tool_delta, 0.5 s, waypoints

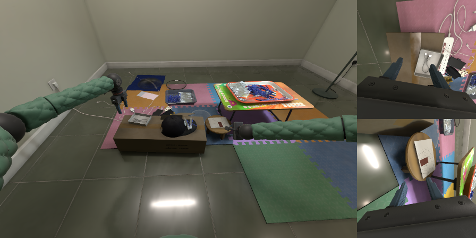R 369 694 674, -3 69 72, -2 -72 69, 50. L -386 581 776, 0 100 0, 25 0 97, 70. Camera 904, 0 66 75, 100 0 0

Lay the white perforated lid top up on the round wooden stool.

R501492462499500500501 L504496496502500500500
